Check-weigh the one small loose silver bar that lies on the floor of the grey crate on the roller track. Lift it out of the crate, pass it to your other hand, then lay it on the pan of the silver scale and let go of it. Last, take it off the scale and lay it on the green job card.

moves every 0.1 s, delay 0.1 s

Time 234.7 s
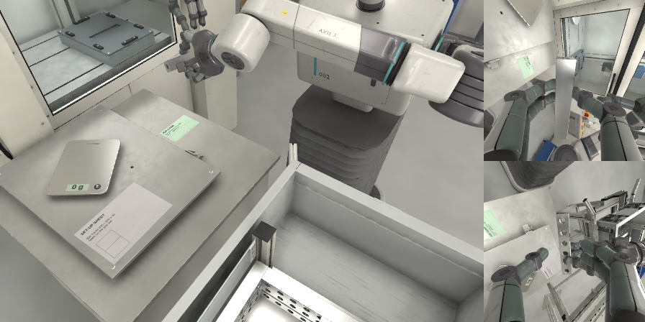C548 R473596441531587461554450432048t500467645i512532646m488532646e485566552 L470610425446551567468414539018t500517644i512483646m488482646e595584359

R503498501
hold
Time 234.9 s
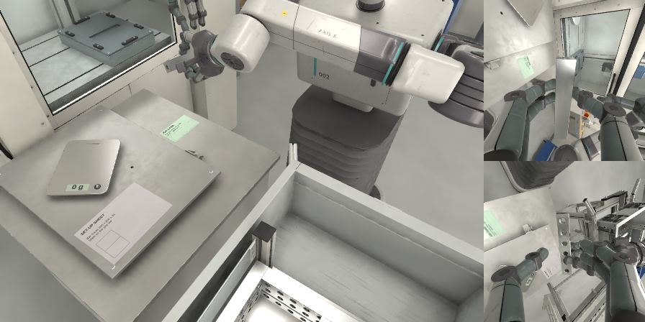C548 R473596441531587461554450432048t500467645i512532646m488532646e485566552 L470610425446551567468414539018t500517644i512483646m488482646e595584359

R503498501
hold
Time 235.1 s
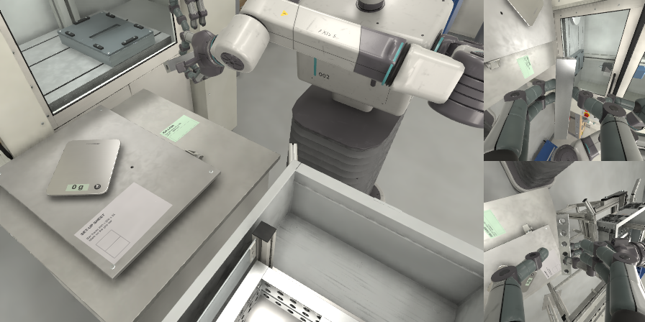C548 R473596442531587461554450432048t500467645i512532646m488532646e485566552 L470610425446551567468414539018t500517644i512483646m488482646e595584359

L502499500
R503502499
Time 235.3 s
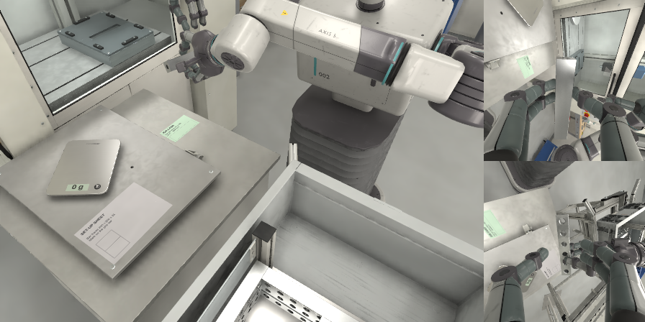C548 R473596441531587461554450432048t500467645i512532646m488532646e485566552 L470610425446551567468414539018t500517644i512483646m488482646e595584359

R505508496499499500500
R507515493498499500500
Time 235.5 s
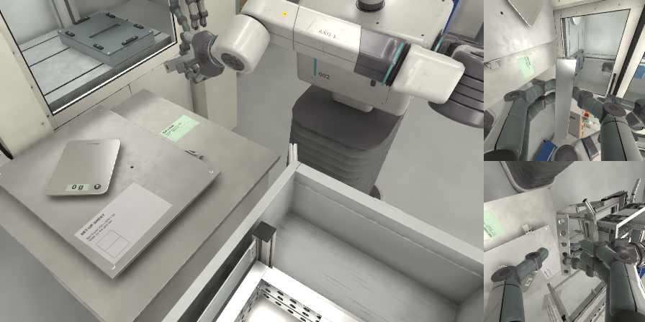C548 R474598441532586461555450433048t500467645i512532646m488532646e484566552 L470610425446551567468414539018t500517644i512483646m488482646e595584359

R508519492
R509520491499500501500
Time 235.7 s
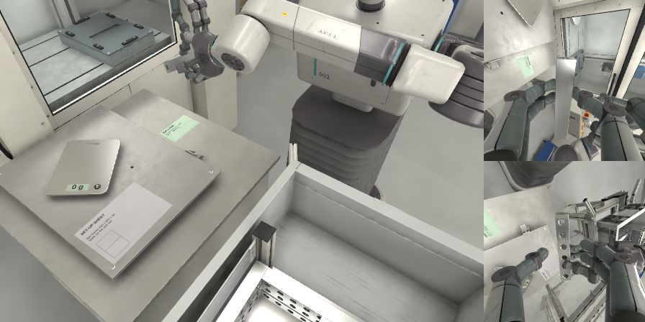C548 R475602439532586460555449434048t500467645i512532646m488532646e483568552 L470610425446551567468414539018t500517644i512483646m488482646e595584359

R508517492
R507514493499500500500t500505500i500495500m500495500
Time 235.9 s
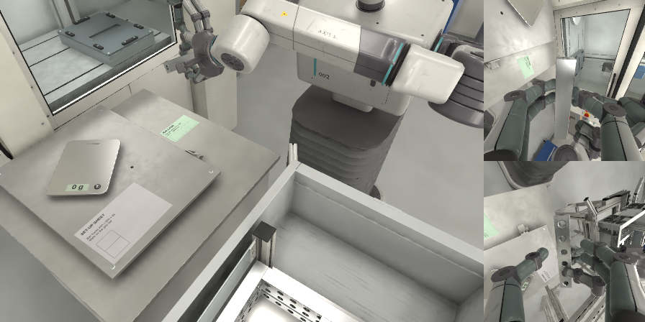C548 R476606437531586460555449434048t500467645i512532646m488532646e482568551 L470610425446551567468414539018t500517644i512483646m488482646e595584359

R506510495
R505505498t500505500
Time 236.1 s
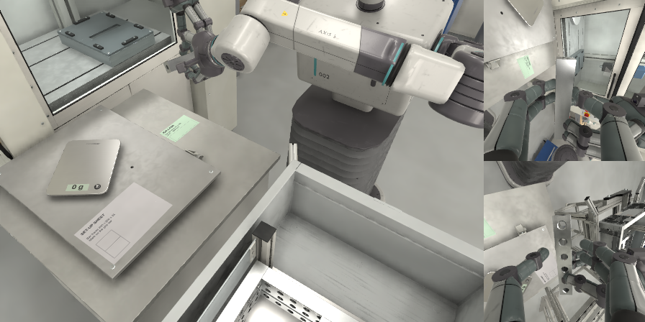C548 R477609435532586460555449434042t500470645i512529646m488529646e482568551 L470610425446551567468414539018t500517644i512483646m488482646e595584359

R503501500t500502500i500499500m500499500
Rt500507498i500495499m500495499
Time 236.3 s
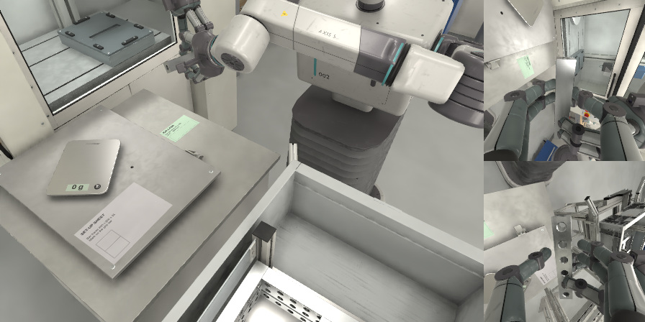C548 R478610435532586459555449434038t500472645i512527646m488527646e481568551 L470610425446551567468414539018t500517644i512483646m488482646e595584359

Rt500502500i500498500m500498500
Rt500504500i500496500m500496500
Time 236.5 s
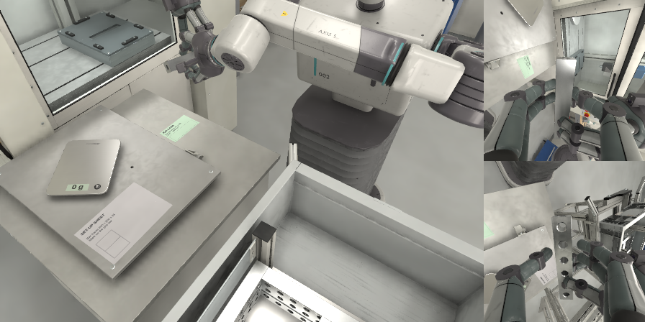C548 R478610435532586459555449434033t500475645i512525646m488525646e481568551 L470610425446551567468414539018t500517644i512483646m488482646e595584359

Rt500503501i500496501m500496501
hold
Rt500504500i500496500m500496500
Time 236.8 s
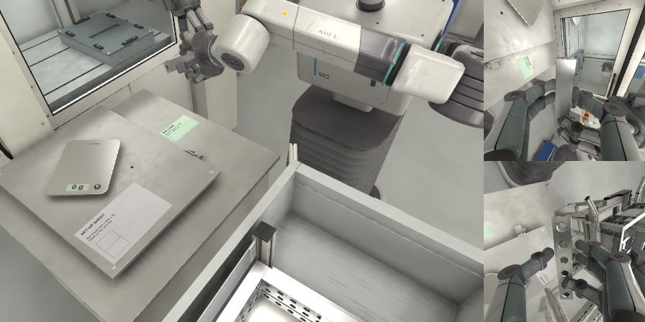C548 R478610435532586459555448434029t500477645i512523647m488523647e481568551 L470610425446551567468414539018t500517644i512483646m488482646e595584359

Rt500505500i500495500m500495500
Rt500505500i500495500m500495500
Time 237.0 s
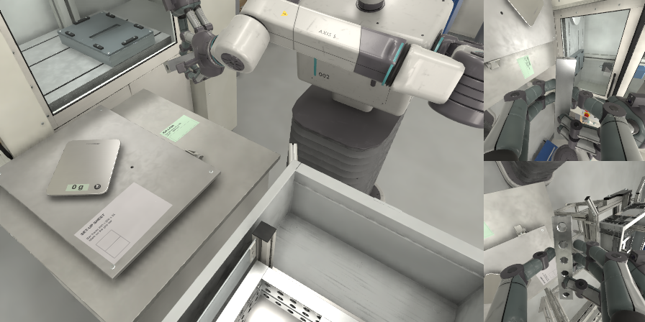C548 R478610435532586459555449434024t500479645i512520647m488520647e481568551 L470610425446551567468414539018t500517644i512483646m488482646e595584359

Rt500499500i500495500m500495500
Rt500507497i500495498m500495498
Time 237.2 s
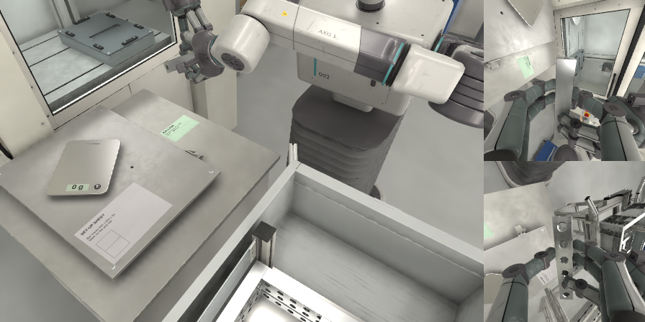C548 R478610435532586459555448434022t500479646i512519647m488519647e481568551 L470610425446551567468414539018t500517644i512483646m488482646e595584359

Rt500517493i500488495m500488495
Rt500527487i500482492m500482492
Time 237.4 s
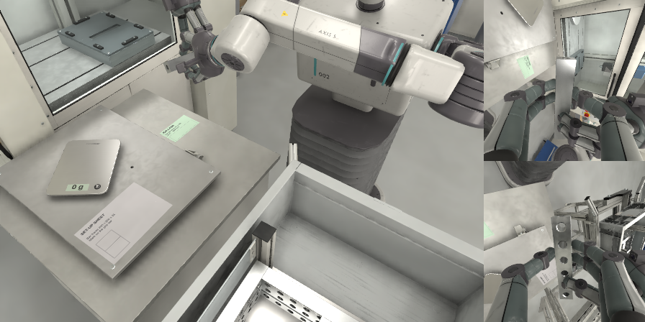C548 R478610435532586459555448434020t500480645i512518646m488518646e481568551 L470610425446550567468414539018t500517644i512483646m488482646e595584359

Rt500527487i500481492m500481492
Rm500481492
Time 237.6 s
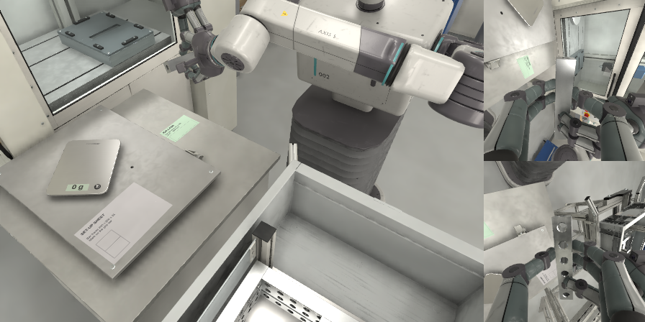C548 R478610435532586459555448434019t500482645i512518646m488518646e481568551 L470610425446550567468414539018t500517644i512483646m488482646e595584359

hold
Rt500525488
hold
Lt500488495i500510497m500511496
Lt500499500i500501500m500501500
Lt500501500i500499500m500499500
Lt500501500i500499500m500499500
Lt500502500i500499500m500499500
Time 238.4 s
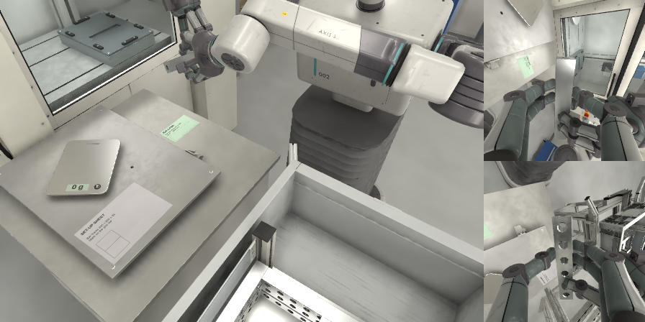C548 R478610435532586459555448434019t500482645i512518646m488518646e481568551 L470610425446550567468414539022t500519645i512480647m488480647e595584359

Lt500503500i500498500m500498500
Lt500506500i500495499m500495499
Li500494500m500495500
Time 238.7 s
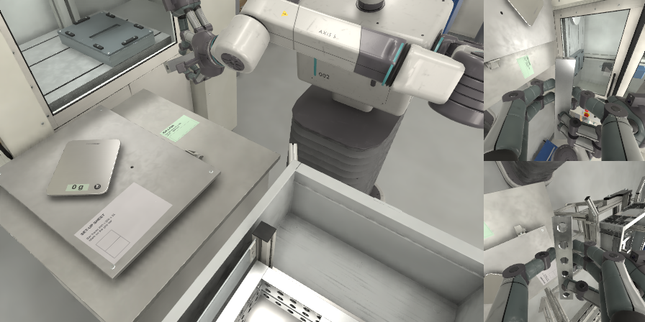C548 R478610435532586459555448434019t500482645i512518646m488518646e481568551 L470610425446550567468414539025t500521645i512479647m488479647e595584359

Lt500504501i500496500
Lm500499500
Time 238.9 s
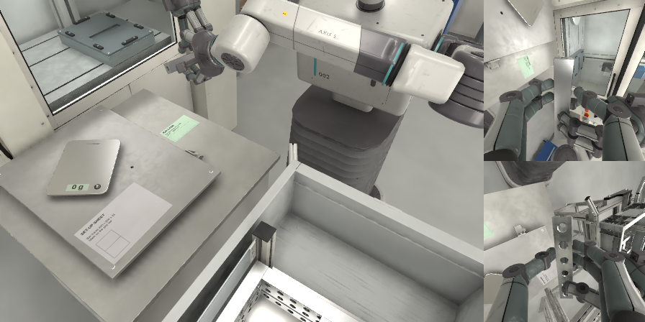C548 R478610435532586459555449434019t500482645i512518646m488518646e481568551 L470610425446550567468414539032t500525645i512476646m488476646e595584359

R498501504 L504496498t500506500i500494500m500495500
R492507512 L509492492t500511500i500489500m500489500
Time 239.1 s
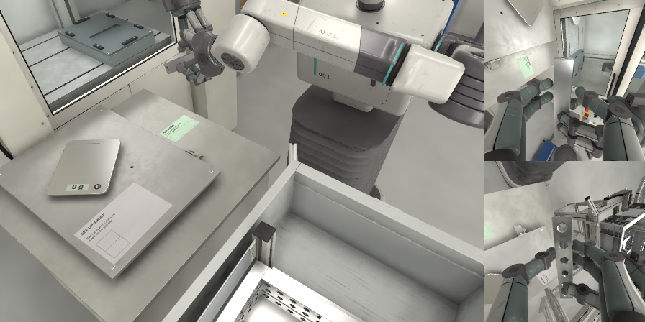C548 R478610435532586459555449434019t500482645i512518646m488518646e481569551 L470610425446551567468414539034t500526645i512475646m488475646e595584359

R482514519501499501500 L515487485t500513500i500488500m500488500
R471520521502499502500 L519483479t500509500
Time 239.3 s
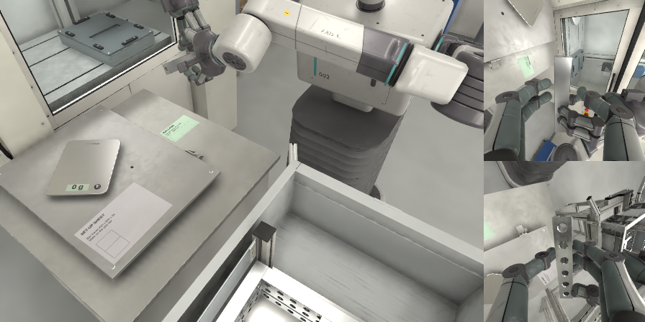C548 R475613438532586460555449434019t500482645i512518646m488518646e481572554 L472608423446550567468414539047t500532645i512468646m488469647e598584357

R463524514503498504500 L522480476
R457525502505497506500 L523479474
